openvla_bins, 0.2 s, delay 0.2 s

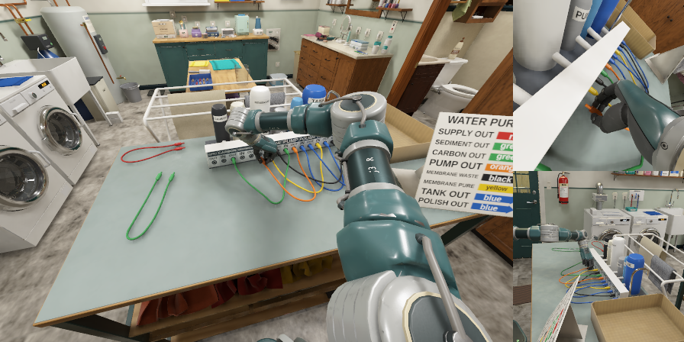R 27 -43 750, -6 70 71, 93 -23 30, 9, tips 16 36 123, 23 61 124, 6 59 124, -10 43 56, -22 42 51. Base. Head -36 43. Camera 1380, 0 -73 -68

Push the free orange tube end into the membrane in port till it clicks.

127 127 130 128 128 128 0 128 128 128 128 128 128 128 128 128 128 128 128 128 128 128 128 128 128 128 128
